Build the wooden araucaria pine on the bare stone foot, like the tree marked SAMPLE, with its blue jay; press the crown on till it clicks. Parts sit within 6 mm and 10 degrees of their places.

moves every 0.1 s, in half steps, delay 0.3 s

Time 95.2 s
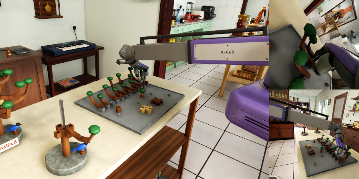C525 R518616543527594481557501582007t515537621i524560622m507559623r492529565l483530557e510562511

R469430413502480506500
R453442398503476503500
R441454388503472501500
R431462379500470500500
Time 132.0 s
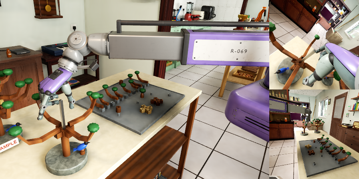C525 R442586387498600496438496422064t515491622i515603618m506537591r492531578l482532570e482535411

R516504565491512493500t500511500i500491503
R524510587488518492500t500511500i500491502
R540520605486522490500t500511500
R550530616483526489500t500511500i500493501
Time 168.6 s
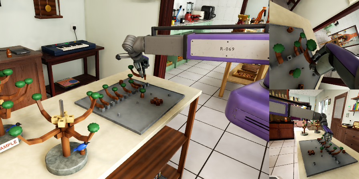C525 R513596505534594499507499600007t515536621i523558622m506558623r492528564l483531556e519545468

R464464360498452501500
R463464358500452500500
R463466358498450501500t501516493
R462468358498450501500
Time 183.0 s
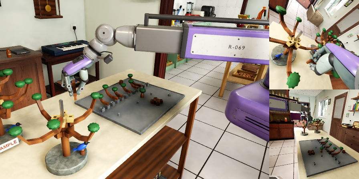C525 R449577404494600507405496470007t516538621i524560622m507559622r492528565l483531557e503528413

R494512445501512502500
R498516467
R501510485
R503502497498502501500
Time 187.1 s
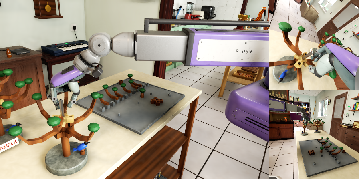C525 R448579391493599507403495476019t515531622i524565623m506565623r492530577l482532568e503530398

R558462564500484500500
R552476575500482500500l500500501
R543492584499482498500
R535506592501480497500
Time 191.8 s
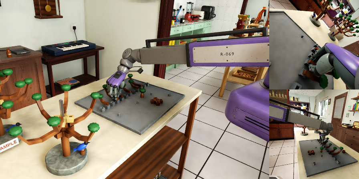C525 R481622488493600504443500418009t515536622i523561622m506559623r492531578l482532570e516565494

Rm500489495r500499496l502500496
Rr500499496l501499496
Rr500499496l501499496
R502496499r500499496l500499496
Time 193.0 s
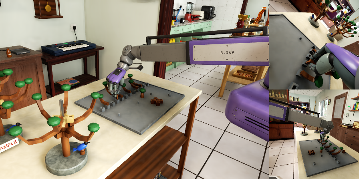C525 R480613486493600504444500417007t516537621i523559622m507558623r492528566l483531558e515559494

R432424423499482503500
R427428414499480503500
R422430407499478503500
R417432403499476503500
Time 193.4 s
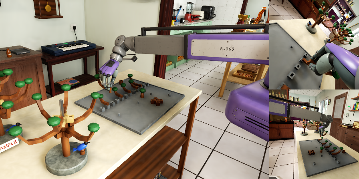C525 R470601475492600503452499412007t516537621i523559622m507558623r492528564l483531556e504547485

R417434399499476503500
R416434395498476505500
R421438393498476505500
R425440392497474503500t500516494r500501498
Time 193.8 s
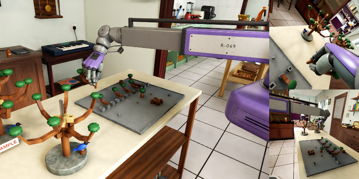C525 R454588456490600502466498406007t516537621i523559622m507558623r492528564l483531556e487536471

R430444388499474503500
R438450387499474503500
R454458383499474503500
R469464383499474503500
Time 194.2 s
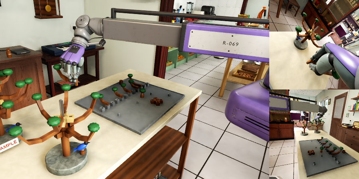C525 R438576435489599499482497402007t516537622i523559622m507558623r492528564l483531556e469527455

R489474380498474501500
R507486378498476501500
R521502381499476498500
R530514388499478498500
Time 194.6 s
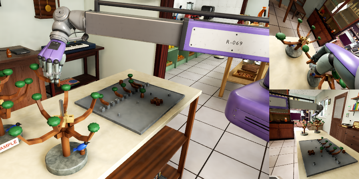C525 R431570410488599497502497400007t516537622i523559622m507558623r492529563l483531556e459521436

R532524403499480496500
R533530417499482496500
R526532439499486496500
R521528458499492496500
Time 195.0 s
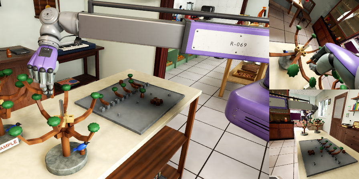C525 R436572391490599495515497401007t516537622i523559622m507558623r492529563l483531556e459523417

R511516479499496498500
hold
R502500499
hold
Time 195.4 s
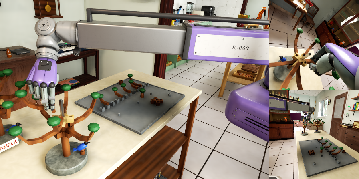C525 R440578381493600495521496402007t516537622i523559622m507558623r492529563l483531556e460528409

R503498501
hold
hold
R503498501
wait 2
R503498501
R503500501501500502500
R504504500500500504500
R504504500
R503506501500498504500
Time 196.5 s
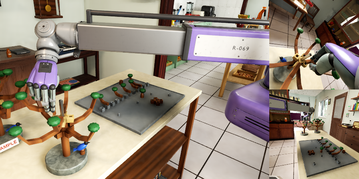C525 R440578381493600494521496402007t516537622i523559622m507558623r492529563l483531556e460528409

R503508501
R503510501
R503508501
R503508501
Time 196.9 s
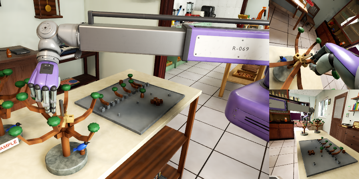C525 R440580381490599494522497403007t516537622i523559622m507558623r492529563l483531556e461530409

R503508501
R502506499
R502506499
R504506499
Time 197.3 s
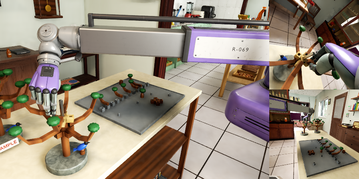C525 R440582382490599494522497403007t516537622i523559622m507558623r492529563l483531556e461532409

R504508500
hold
R503502501
Rt500515494m498489494
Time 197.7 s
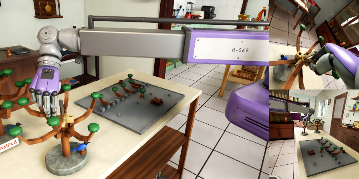C525 R440583381490599494522497403007t516537622i523559622m507558623r492529563l483531556e461533409

hold
hold
hold
Rm500490496
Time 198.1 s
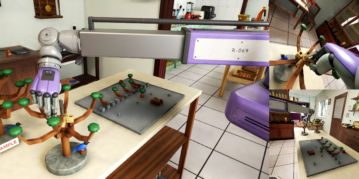C525 R440584381490599494522497403007t515537622i523559622m506558623r492529563l483531556e461534409

Rt500508497i500497499m500495498
Rt500501500i500499500m500499500r500500499
Rt500499500i500501500m500500499r500499500
Rm500501500r499500500
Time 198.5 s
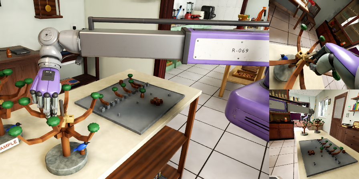C525 R440584381490599494522497403007t515536622i523560622m505558623r492529563l483531556e461534409

Rt500500499i500502500r500501500
Rt500499500m500501500r500501500
Rt500496499i500505500m500505499
Rt500496500i500504500m500504499r500500499
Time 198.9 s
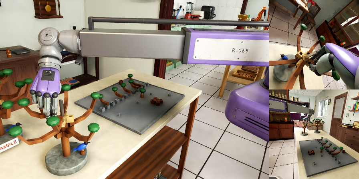C525 R440584381490599494522497403011t515534622i523561623m505559623r492528564l483531556e461534409

Ri500502500m500504500r500500503l500500502
Rm501502500r499501505l500500508
R502496499r499501506l500500510
R502492499i501500500m501501500l500500506
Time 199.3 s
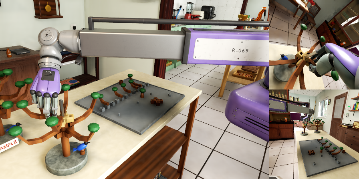C525 R440584381490599494522497403018t515531622i523565623m505563622r493529564l483531557e461534409

R503486501r500500506l500500505
R503476501r500500505l500500505
R495464508500502500500
R480446520500506500500r499501503l500501502
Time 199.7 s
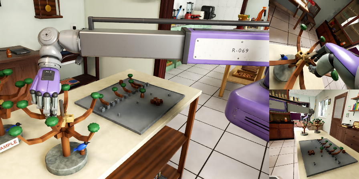C525 R440583381490599494522497403019t515530622i524564623m506565622r492530572l482531564e461533409

R472434540501510502500l500501502
R480430559500514504500
R498434574500514506500r500501501l500501502
R517442585500514506500
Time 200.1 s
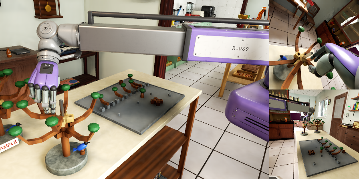C525 R437575385490599495519497402020t515530622i524565623m506565622r491530577l482531569e459525412

R533454592500516504500
R545470603500516504500
R555484607501516502500
R563500611501518502500
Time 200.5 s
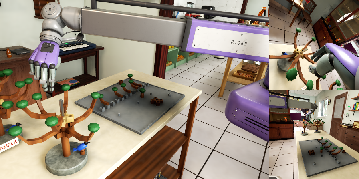C525 R438563401485599496510497400020t515530622i524564623m506565622r491531579l482532570e465516426

R568514613502518499500
R573526616502518499500
R575534619501518497500
R577542619499518498500
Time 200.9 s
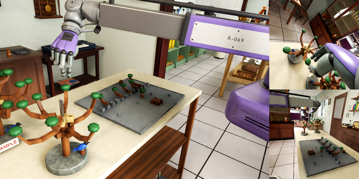C525 R449563422484599497498497400020t515530622i524565623m506565622r491532579l482532570e479515444

R579546620500518496500
R581550619501518497500
R581552619501518497500
R582556621501520497500
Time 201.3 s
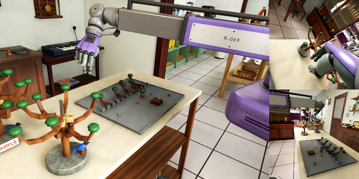C525 R462570442484599499487497401020t515530622i524565623m506565622r491532579l482532570e495522462

R582554621500520496500
R581556619500518496500
R580556617500518496500
R580558617502518495500
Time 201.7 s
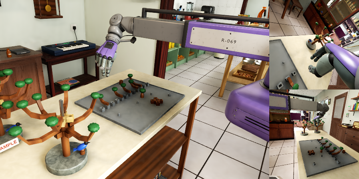C525 R477580465486599500474497403020t515530622i524565623m506565622r491532579l482532570e511531481

R579556618503518497500
R578558616503518497500
R575556613501516497500
R572556612500516496500
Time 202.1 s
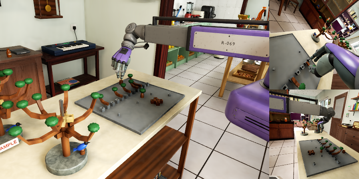C525 R492592488489599502463497407020t515530622i524565623m506565622r491532579l482532570e525541500

R565554606500516496500
R559552600501516497500
R550548592503514497500
R537544582503512497500
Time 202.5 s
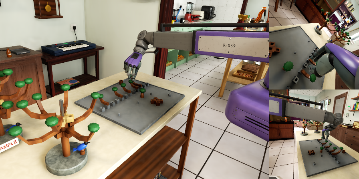C525 R506603511491600503453498412020t515530622i524565623m506565622r491532579l482532570e537551518

R524538568501510497500
R512530553501508497500
R502520533
R499508515502502499500
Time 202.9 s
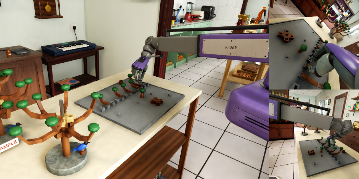C525 R515613530493600504444499417020t515530622i524565623m506565622r491532579l482532570e544558532

hold
hold
hold
hold
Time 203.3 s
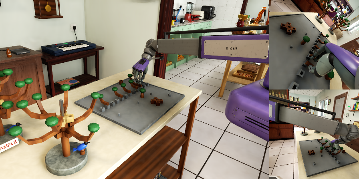C525 R515616534494600504442500418020t515530622i524565623m506565622r491532579l482532570e544561536

hold
R501498497
hold
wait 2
R500504500
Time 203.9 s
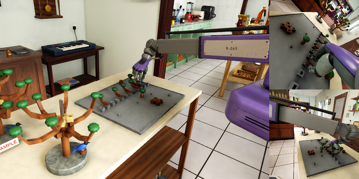C525 R515616534494600505442500418020t515530622i524565623m506565622r491532579l482532570e544561535

R500510500
R500518500499500503500
R502522499
R502520499
R502514499
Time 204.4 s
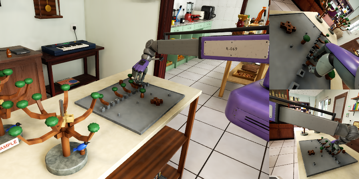C525 R514619534493600504442499418020t515530622i524565623m506565622r491532579l482532570e543563536

hold
hold
Rt500501500m500499500
R502498499t500505500i500497500m500496500
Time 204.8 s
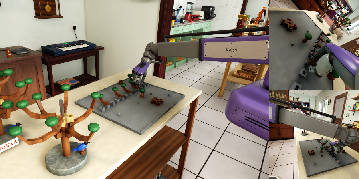C525 R514622534493600504442499418020t515530622i524565623m506565622r491532579l482532570e544566536

hold
Ri500496499m500496500
Rt500504500i500496499m500496500
Rm500496500
Rt500499500i500499500m500498500
